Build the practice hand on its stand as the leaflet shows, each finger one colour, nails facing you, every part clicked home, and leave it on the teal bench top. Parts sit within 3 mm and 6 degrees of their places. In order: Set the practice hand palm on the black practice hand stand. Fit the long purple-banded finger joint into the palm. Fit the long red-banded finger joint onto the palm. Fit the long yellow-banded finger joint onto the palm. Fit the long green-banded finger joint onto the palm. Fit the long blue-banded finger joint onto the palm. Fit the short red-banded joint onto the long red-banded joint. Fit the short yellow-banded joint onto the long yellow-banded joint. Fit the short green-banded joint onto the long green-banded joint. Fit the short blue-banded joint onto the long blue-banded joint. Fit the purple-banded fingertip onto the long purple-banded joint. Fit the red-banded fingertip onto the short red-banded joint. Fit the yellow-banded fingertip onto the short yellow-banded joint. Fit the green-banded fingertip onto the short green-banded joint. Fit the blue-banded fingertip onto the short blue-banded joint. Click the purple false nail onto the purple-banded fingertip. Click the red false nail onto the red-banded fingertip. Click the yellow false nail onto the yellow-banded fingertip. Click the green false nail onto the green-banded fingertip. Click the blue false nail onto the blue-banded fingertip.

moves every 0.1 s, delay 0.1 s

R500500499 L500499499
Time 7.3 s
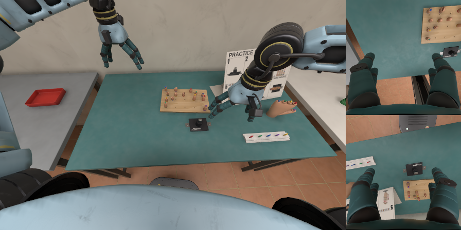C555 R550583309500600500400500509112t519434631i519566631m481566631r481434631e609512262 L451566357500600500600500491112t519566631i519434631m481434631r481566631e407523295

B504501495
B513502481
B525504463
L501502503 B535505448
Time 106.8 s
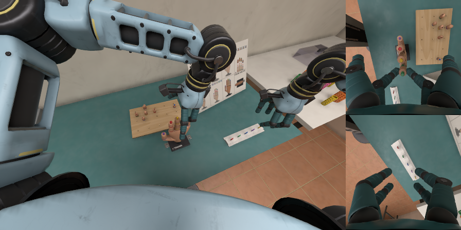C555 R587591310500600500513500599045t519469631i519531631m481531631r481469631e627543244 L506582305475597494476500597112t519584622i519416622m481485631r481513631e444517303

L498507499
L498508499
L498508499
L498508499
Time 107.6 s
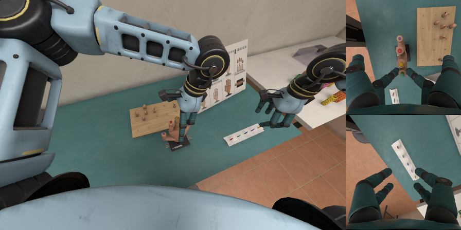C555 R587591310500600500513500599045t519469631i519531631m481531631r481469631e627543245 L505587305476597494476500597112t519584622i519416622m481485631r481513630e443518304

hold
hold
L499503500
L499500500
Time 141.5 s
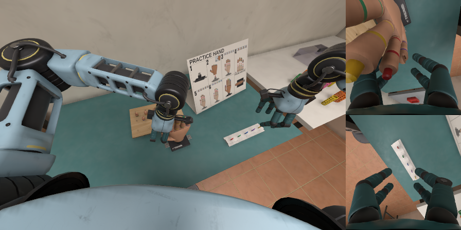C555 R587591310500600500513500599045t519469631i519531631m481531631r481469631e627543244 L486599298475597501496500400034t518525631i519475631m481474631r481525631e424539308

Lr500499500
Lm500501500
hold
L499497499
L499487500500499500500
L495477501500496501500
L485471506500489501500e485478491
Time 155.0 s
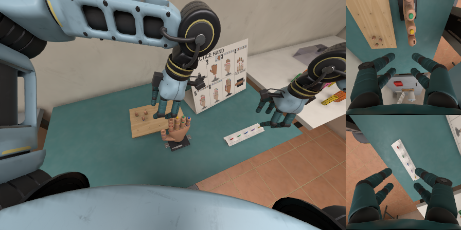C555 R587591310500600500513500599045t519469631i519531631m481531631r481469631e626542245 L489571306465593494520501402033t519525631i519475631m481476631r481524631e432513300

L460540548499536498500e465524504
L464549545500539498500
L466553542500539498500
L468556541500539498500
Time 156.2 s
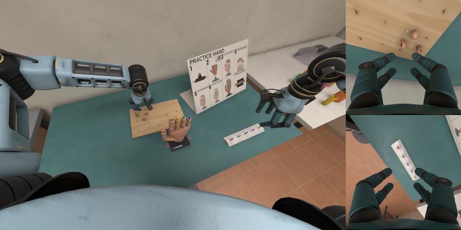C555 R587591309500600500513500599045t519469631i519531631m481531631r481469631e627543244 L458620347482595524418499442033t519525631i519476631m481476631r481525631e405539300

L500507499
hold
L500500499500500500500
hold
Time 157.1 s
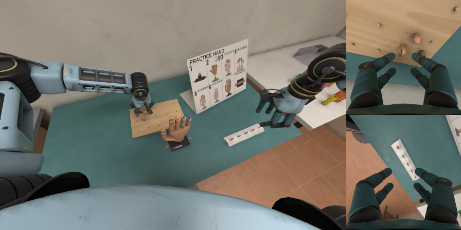C555 R587591310500600500513500599045t519469631i519531631m481531631r481469631e627543244 L458627348483595524418500443033t519525631i519476631m481476631r481525631e406542301

L499511499
L499510499
hold
L500503499
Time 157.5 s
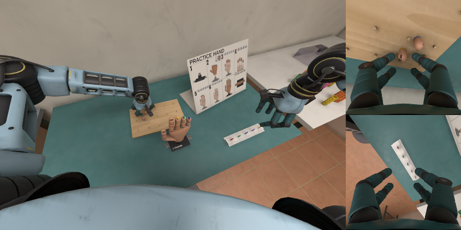C555 R587591309500600500513500599045t519469631i519531631m481531631r481469631e627543244 L458631347483595524418499443033t519525631i519476631m481476631r481525631e407544301

hold
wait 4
L500499500
hold
hold
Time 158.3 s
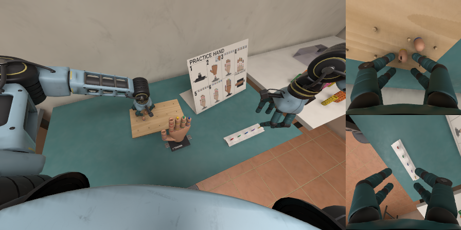C555 R587591309500600500513500599045t519469631i519531631m481531631r481469631e627543244 L458632348483595525418500443033t519525631i519476631m481476631r481525631e407545302

hold
Lt500495500i500505500m500504500r500495500
hold
Lt500495500i500505500m500504500
Lt500495500i500505500m500504500r500495500
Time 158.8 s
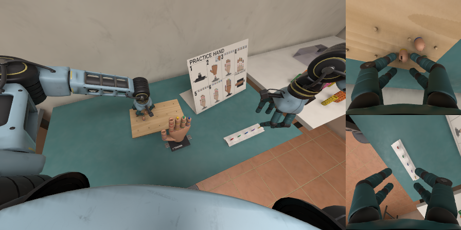C555 R587591309500600500513500599045t519469631i519531631m481531631r481469631e627543244 L458632348483595525418500443025t519520631i519479631m481479631r481521631e407545302

Lt500495500i500505500m500504500r500496500
Lt500495500i500505500m500504500r500496500
Lt500495500i500505500m500504500r500495500
Lt500501500i500501499m500504500
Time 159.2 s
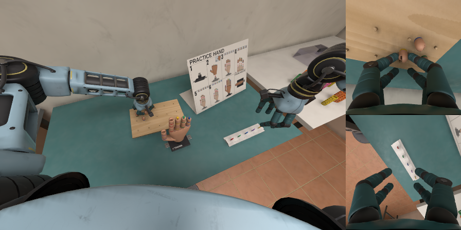C555 R587591309500600500513500599045t519469631i519531631m481531631r481469631e627543244 L458632348483595525418500443016t519516631i519483632m481483631r481516631e407545302

Li500500499m500504500r500496500
Lm500504500r500496500
Lm500504500r500496500
Lm500504500r500496500
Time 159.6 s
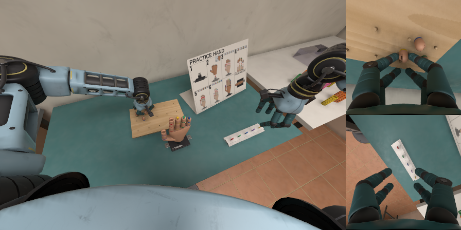C555 R587591309500600500513500599045t519469631i519531631m481531631r481469631e627543244 L458632348483595525418500443018t519517631i519483631m481487631r481512631e407545302

Lm500504500r500495500
Lm500504500
Lm500504500r500495500
Lt500498500i500502500m500501500r500499500
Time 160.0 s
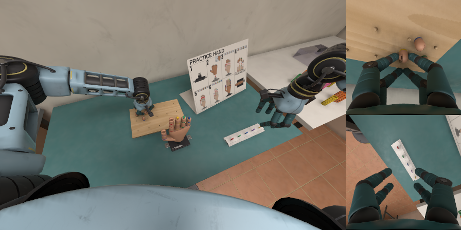C555 R587591309500600500513500599045t519469631i519531631m481531631r481469631e627543244 L458632348483595525418500443018t519517631i519483631m481492631r481507631e407545302

Lt500495498i500507498m500506497r500494497
Lt500493498i500509497m500508496r500492496
Li500509497
L499499499
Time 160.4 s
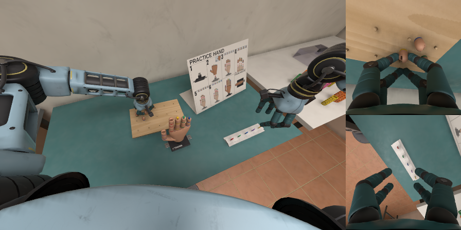C555 R587591309500600500513500599045t519469631i519531631m481531631r481469631e627543244 L458632348483595525418500443014t519515631i519484631m481493630r481505631e407545302

hold
hold
L499490499t500489496i500518493m500516492r500484492
L499481499500498500500t500481491i500530484m500527483r500473482
L499476498500492500500t500475486i500537475m500534474r500466473
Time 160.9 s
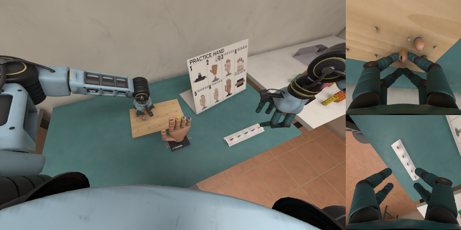C555 R587591309500600500513500599045t519469631i519531631m481531631r481469631e627543244 L458631347483595525418500443014t519515631i519485631m481493630r481505630e407544301

L499477497500485500500m500534474r500466473
L500475496500476500500i500537475
L501473494500468500500
L503472491500463500500
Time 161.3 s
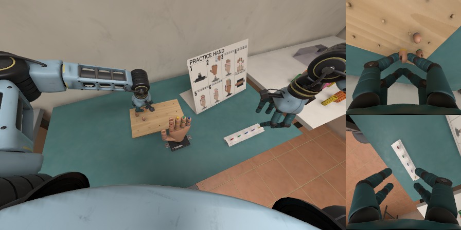C555 R587591310500600500513500599045t519469631i519531631m481531631r481469631e627543244 L458622347479595522428500431011t519513630i519486631m481495630r481504630e407541301

L504472489500461500500
L506474487500461500500
L508476485499461500500e514490505
L509478484500461500500
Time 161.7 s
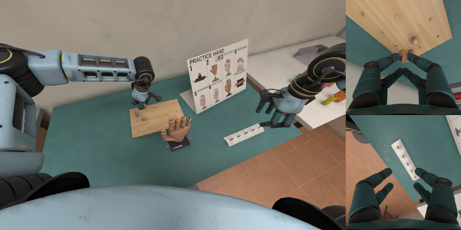C555 R587591309500600500513500599045t519469631i519531631m481531631r481469631e627543244 L459612343472595510467500406011t519513630i519486631m481495630r481504630e410538302

L510479483500461500500
L511480483500460500500
L513481483499460500500
L513483483499460500500
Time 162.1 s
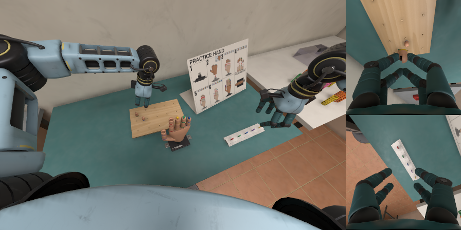C555 R587591309500600500513500599045t519469631i519531631m481531631r481469631e627543244 L463605337471596496515500401011t519513630i519486631m481495630r481504630e413535304

L514484483500461500500
L514484483500461500500e505492500
L515484483500461500500
L515484484499460500500
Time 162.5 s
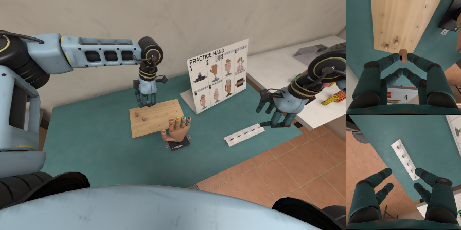C555 R587591309500600500513500599045t519469631i519531631m481531631r481469631e627543244 L468599331476595483559500420011t519513630i519486631m481495630r481504630e415533304

L516485484499460500500
L516485485500460500500
L516485485500461500500
L516485486500461499500
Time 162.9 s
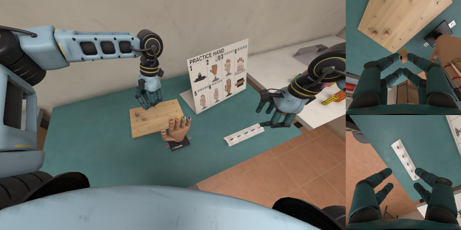C555 R587591309500600500513500599045t519469631i519531631m481531631r481469631e627543244 L475593326487595473591500457011t519513630i519486631m481495630r481504630e415531303

L516485486500461499500
L516485486500460500500e493490493
L516484487499460500500e493488492
L516484487499460500500e493488492
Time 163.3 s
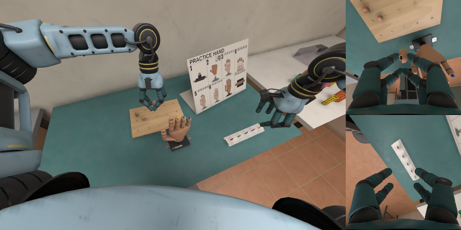C555 R587591309500600500513500599045t519469631i519531631m481531631r481469631e627543244 L481588321501596471600500505011t519513630i519486631m481495630r481504630e413528301

L517484488500461499500e493488492
L516484488500461499500e493488491
L516484489500461499500e494487490
L516484489499461500500t500477488i500538474e495486490
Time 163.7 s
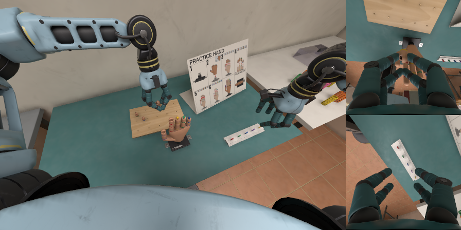C555 R587591309500600500513500599045t519469631i519531631m481531631r481469631e627543244 L488582317515596475586500551011t519513630i519486631m481495630r481504630e410524298

L516484489499460500500e497484490
L516483489500460500500e499482489
L516483489500460499500e500480487
L516482488500461499500e504477487
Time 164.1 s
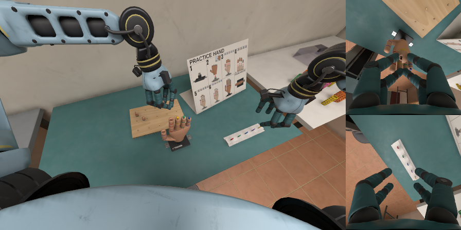C555 R587591310500600500513500599045t519469631i519531631m481531631r481469631e627543244 L494577314525596485551500586011t519513630i519486631m481495630r481504630e409518294

L516482488500461499500e507475486
L516482487500462500500e511473485
L516484487499463500500e514473484
L515486487499467499500
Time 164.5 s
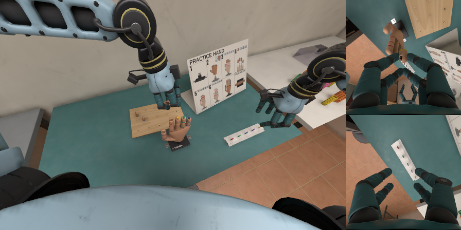C555 R587591310500600500513500599045t519469631i519531631m481531631r481469631e627543244 L500570310530596499505499600011t519513630i519486631m481495630r481504630e411509289

L513489488500472499500
L511494490500479500500
L509500491500485500500
L505509493
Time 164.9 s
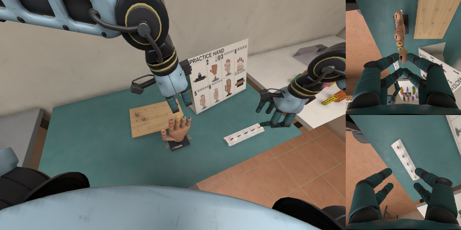C555 R587591310500600500513500599045t519469631i519531631m481531631r481469631e627542245 L506566307528595510469500595011t519513630i519486631m481495630r481504630e417500284

L502514496
L499512498
hold
hold
